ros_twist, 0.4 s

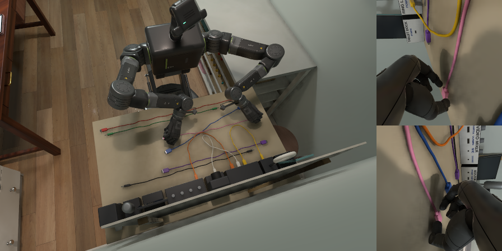R 499 -171 3, -4 -67 -74, 100 -5 0, 11, tips 17 28 106, 18 66 107, 7 44 75, -10 40 66, -22 39 60. L 521 355 15, 2 78 -63, -100 2 -1, 14, tips 15 -27 124, 15 -67 126, 6 -44 75, -10 -40 66, -21 -39 60. Base. Camera 896 -228 997, -39 18 -90, 30 95 6

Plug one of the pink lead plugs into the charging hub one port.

right_twist: {linear: {x: 0.000, y: 0.001, z: -0.005}, angular: {x: 0.00, y: 0.00, z: 0.00}}
right_gripper: {position: 0.010}
right_thumb: {thumb_x: 0.002, thumb_y: 0.006, thumb_z: 0.002}
right_index: {index_x: 0.000, index_y: -0.005, index_z: 0.002}
right_middle: {middle_x: 0.000, middle_y: 0.000, middle_z: 0.000}
right_ring: {ring_x: 0.000, ring_y: 0.000, ring_z: 0.000}
right_little: {little_x: 0.000, little_y: 0.000, little_z: 0.000}
left_twist: {linear: {x: 0.002, y: 0.001, z: -0.005}, angular: {x: 0.00, y: 0.00, z: 0.00}}
left_gripper: {position: 0.012}
left_thumb: {thumb_x: 0.000, thumb_y: -0.005, thumb_z: 0.000}
left_index: {index_x: 0.001, index_y: 0.009, index_z: 0.000}
left_middle: {middle_x: 0.000, middle_y: 0.000, middle_z: 0.000}
left_ring: {ring_x: 0.000, ring_y: 0.000, ring_z: 0.000}
left_little: {little_x: 0.000, little_y: 0.000, little_z: 0.000}
cmd_vel: {linear: {x: 0.000, y: 0.000}, angular: {z: 0.000}}
